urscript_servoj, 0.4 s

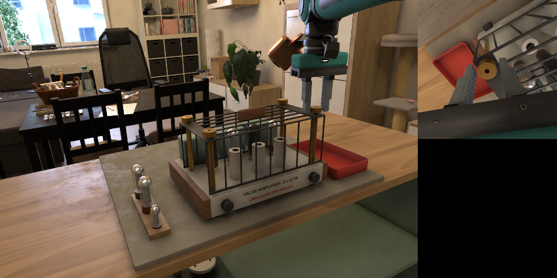R joints 52 1 93 0 86 -14, 429 -479 216, 0 1 -100, 62 79 0, 34. Camera 146 177 399, 65 -67 -35, -73 -68 -6
servoj([0.9162, 0.0132, 1.6258, 0.0024, 1.5070, -0.2525])
rq_move(175)

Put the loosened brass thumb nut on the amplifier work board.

servoj([0.9133, 0.0104, 1.6282, -0.0037, 1.5014, 0.8286])
